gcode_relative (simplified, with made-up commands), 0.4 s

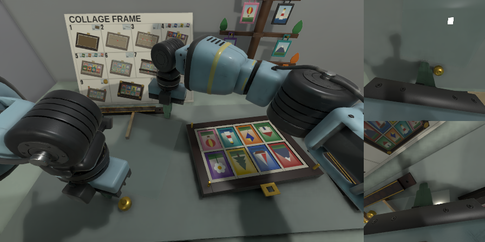R 647 -3 24, 3 9 -100, -32 -94 -9, 0. L 390 137 37, 2 9 -100, -33 -94 -9, 0. Base. Camera 251 -9 374, 71 -8 -70, -11 -99 0

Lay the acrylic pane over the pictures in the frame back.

T1 G91 G1 X0.0 Y0.0 Z0.0 A0.0 B0.0 C0.0 S0.4
T2 G91 G1 X-0.9 Y0.1 Z-6.7 A0.0 B0.0 C0.5 S0.0
